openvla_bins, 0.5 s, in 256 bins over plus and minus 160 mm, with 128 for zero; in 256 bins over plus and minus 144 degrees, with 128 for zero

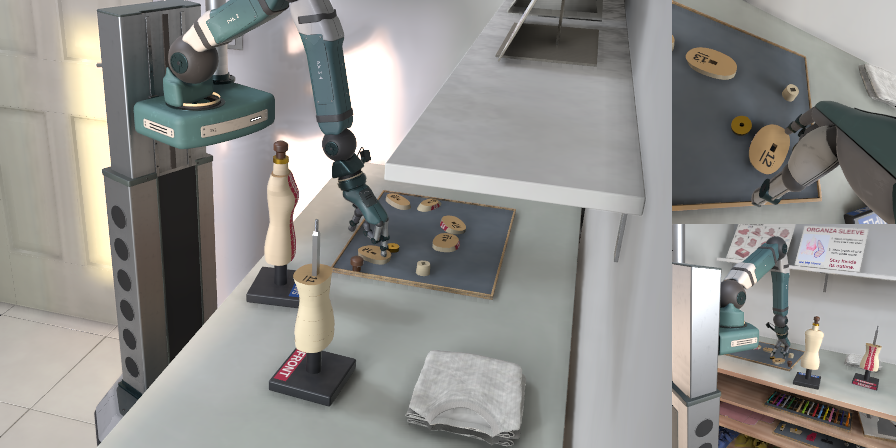R 74 34 1865, -10 75 66, 67 54 -51, 62, tips 15 -6 125, 15 99 126, 6 44 75. Base. Camera 861, 3 -91 -42

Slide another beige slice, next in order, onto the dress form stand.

135 135 127 127 148 116 165 128 128 128 128 128 128 128 128 128 128 128 128
